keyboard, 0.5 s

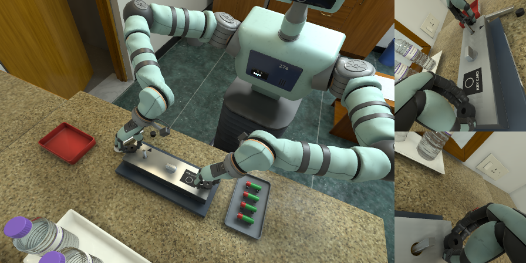R -162 564 364, 0 100 1, -94 1 -34, 22, tips 14 22 104, 20 56 105, 6 56 105. L 76 563 252, 1 100 0, 99 -1 16, 22, tips 13 -23 104, 20 -57 105, 5 -57 105. Base. Camera 646, 6 79 61, 100 -8 0

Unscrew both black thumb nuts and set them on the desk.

R> r1 w1 q61 x15 thumb -1 -1 0 L> a1 q60 x14
